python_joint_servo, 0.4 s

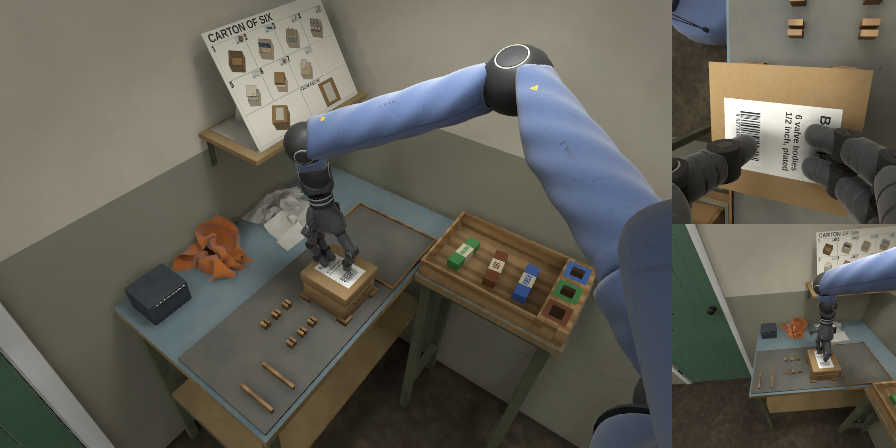R joints 104 32 -125 86 -75 22 125, 798 -293 133, -22 -6 -97, 94 25 -23, 39, tips 0 -35 177, 15 27 176, -15 27 176. Torso joints 748. Base. Camera 147 194 988, 60 -45 -67, -60 -80 0
arm.servo_j([1.822, 0.556, -2.175, 1.498, -1.313, 0.379, 2.185])
arm.gripper.move(0.039)
arm.move_thumb(0.000, -0.035, 0.177)
arm.move_index(0.015, 0.027, 0.176)
arm.move_middle(-0.015, 0.027, 0.176)
torso.move(0.748)
base.move(0.000, 0.000, 0.000)

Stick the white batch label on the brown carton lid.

arm.servo_j([1.810, 0.541, -2.178, 1.470, -1.311, 0.382, 2.173])
arm.gripper.move(0.058)
arm.move_index(0.015, 0.047, 0.180)
arm.move_middle(-0.015, 0.046, 0.180)
